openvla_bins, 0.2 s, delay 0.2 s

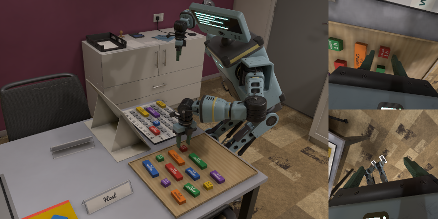R 101 -370 2097, -3 87 49, 16 -48 86, 110. L 96 171 1512, -3 87 49, 85 -24 47, 48. Base. Camera 945, 4 -87 -50

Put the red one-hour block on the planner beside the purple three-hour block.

128 128 128 128 128 128 255 128 133 131 128 129 128 111 128 128 128
